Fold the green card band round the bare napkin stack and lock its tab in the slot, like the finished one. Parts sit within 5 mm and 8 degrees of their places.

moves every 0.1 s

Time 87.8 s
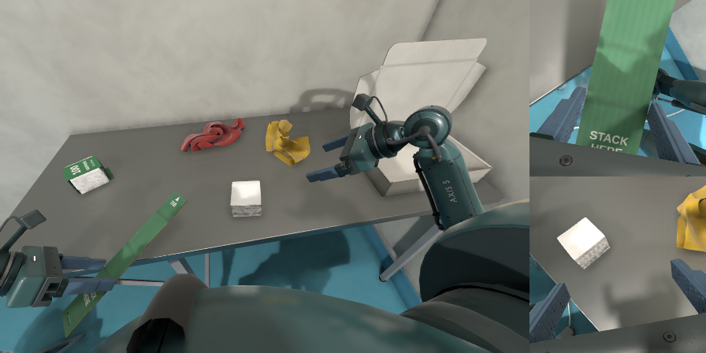C546 R531587346434567534546500589110e595599279 L420612293555578529575469442067e372565202

L514487541495485506500
L517493543496485506500
L517496543497485506500
L518497543497484507500
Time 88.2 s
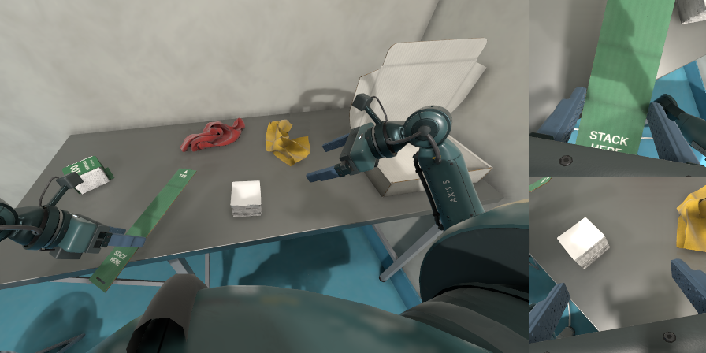C546 R531587346434567534546500589110e595599279 L427609311541585534588473461067e376577221

L518498543497484507500
L518499541497485507500
L518500540497486507500
L517503537497486508500
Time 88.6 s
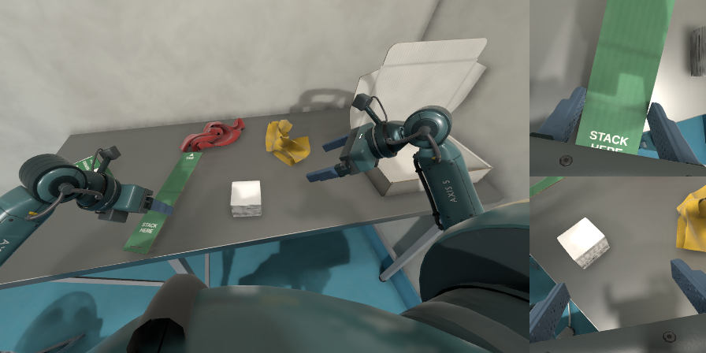C546 R531587346434567534546500589110e595599278 L435609329524590537597481483067e385583244

L516507534497486508500
L515510530497487507500
L514512528497488507500
L514513527497488507500
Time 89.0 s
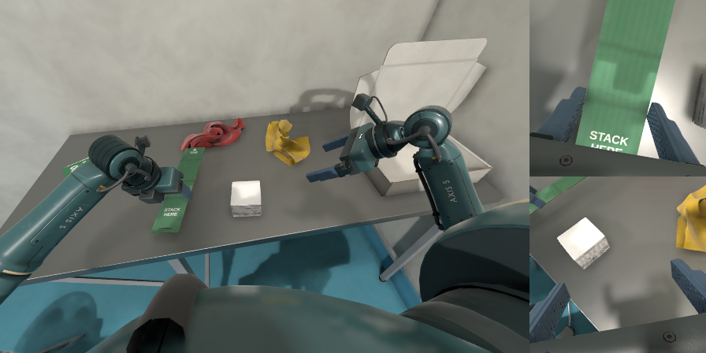C546 R531587346434567534546500589110e595599279 L441614342507593535600492502067e397583260

L515514526498488507500
L513512523498490506500
L510509519498492505500
L505505511499495503500
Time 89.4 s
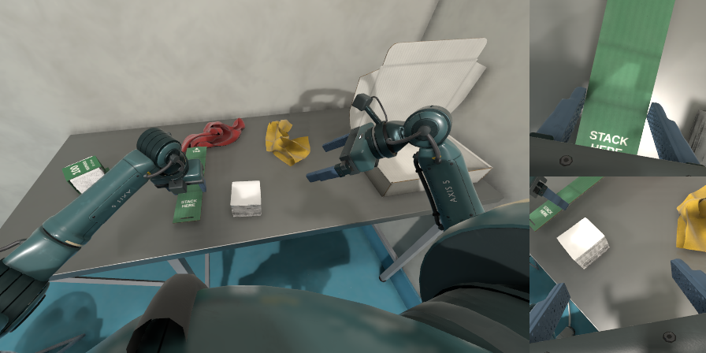C546 R531587346434567534546500589110e595599278 L446618351495595532599500516067e408582271

hold
hold
hold
L500510500
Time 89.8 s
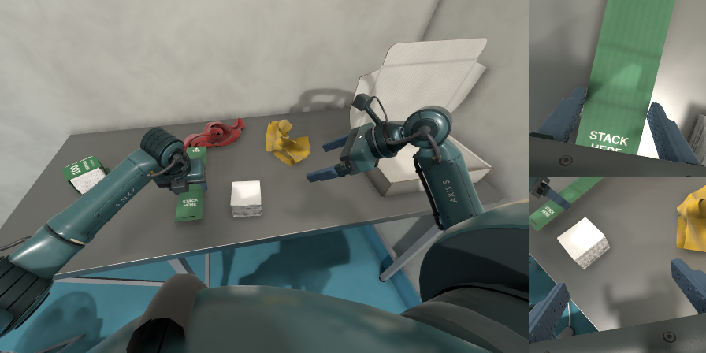C546 R531587346434567534546500589110e595599278 L446618351494595532599500517067e409582272

L500519500
L500521500
L501517500
L500513499
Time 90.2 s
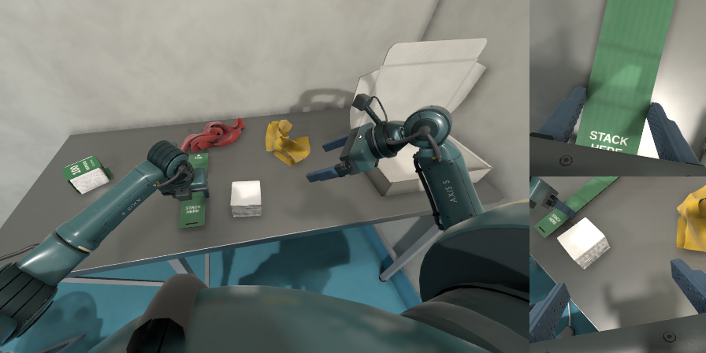C546 R531587346434567534546500589110e595599278 L447627351494595532599500517067e410584270

L500509500
hold
L500501500
L500500500
hold
L500500500500500500540
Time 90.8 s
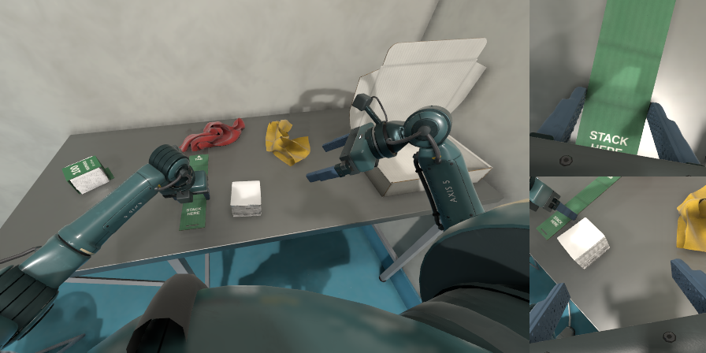C546 R531587346434567534546500589110e595600278 L446629351494595532599500517067e410585270

L500501500500500500540
L500502500500500500540
L500502500500500500534
R500501500
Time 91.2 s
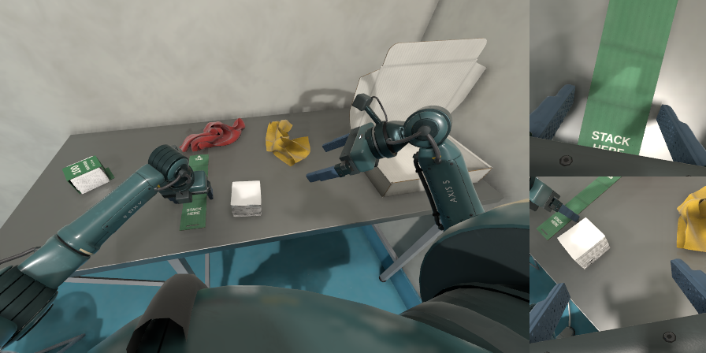C546 R531587346434567534546500589110e595600279 L446629351494595532599500517093e410585270

R497502499500499499500
R493504497500497499500
R489506494499495498500
R486508492499494497500 L502500500
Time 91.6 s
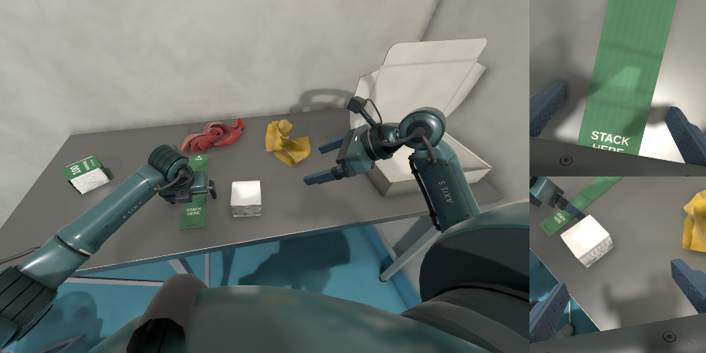C546 R529588345434568532544500590110e595599279 L446629351494595532599500517109e410585270

R483509491499493497500 L501489500
R481510490499492497500 L500475500500500500500
R480511489500491497500 L497463496502502500500
R480511488500491496500 L495463490503505499500
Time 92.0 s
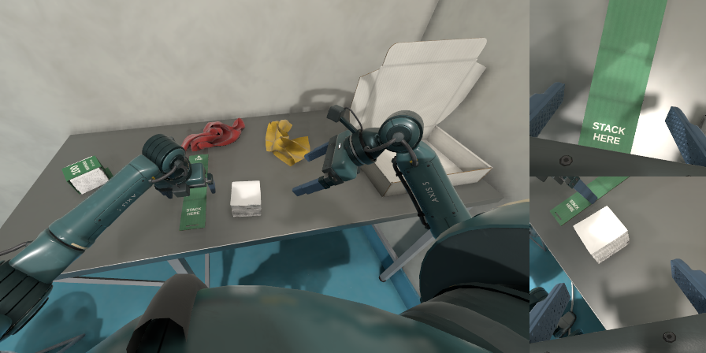C546 R521592341434571524534499594110e594599282 L446622351495594532599500516110e408583270

R480510487499492496500 L491472481505511498500
R480509488499492497500 L488484474507515498500e469506469
R480510487499492497500 L487491469508517497500
R480510486499492497500 L488491468508518497500
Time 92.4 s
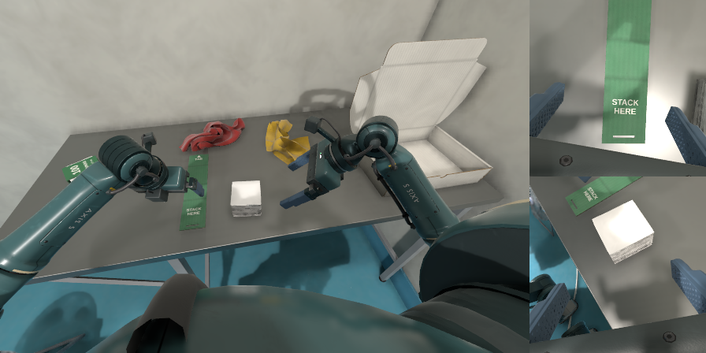C546 R513597336436575515522499598110e591600285 L443611342503591541600497499110e396583259

R480509486499492497500e488504506 L488491468509518497500
R481509485499492497500e487504506 L487491468509517497500
R482509484499493496500e489504506 L487491468508517497500
R483507483500493496500e490503505 L488491468508517497500
